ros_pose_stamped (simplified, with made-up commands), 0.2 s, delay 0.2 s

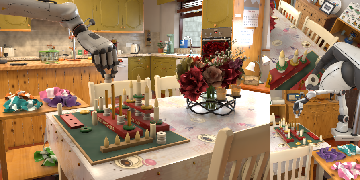R 675 218 1015, 17 20 -96, 75 -66 0, 14, tips 21 41 176, 22 89 178, 9 63 89, -14 60 80, -31 59 73. Camera 695 -863 1136, 8 98 -18, 100 -9 -1
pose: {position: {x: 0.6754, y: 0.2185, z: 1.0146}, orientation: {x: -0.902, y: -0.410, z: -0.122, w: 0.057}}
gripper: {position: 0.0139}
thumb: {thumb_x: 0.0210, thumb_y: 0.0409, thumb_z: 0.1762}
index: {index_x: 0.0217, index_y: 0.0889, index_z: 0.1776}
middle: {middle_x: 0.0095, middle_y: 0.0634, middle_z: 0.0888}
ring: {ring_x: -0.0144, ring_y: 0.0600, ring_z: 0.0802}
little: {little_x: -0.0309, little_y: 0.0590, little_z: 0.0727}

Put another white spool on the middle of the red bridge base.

pose: {position: {x: 0.6849, y: 0.2261, z: 1.0136}, orientation: {x: -0.902, y: -0.409, z: -0.125, w: 0.057}}
gripper: {position: 0.0000}
thumb: {thumb_x: 0.0229, thumb_y: 0.0558, thumb_z: 0.1725}
index: {index_x: 0.0238, index_y: 0.0748, index_z: 0.1736}
middle: {middle_x: 0.0094, middle_y: 0.0634, middle_z: 0.0888}
ring: {ring_x: -0.0147, ring_y: 0.0604, ring_z: 0.0798}
little: {little_x: -0.0303, little_y: 0.0588, little_z: 0.0735}
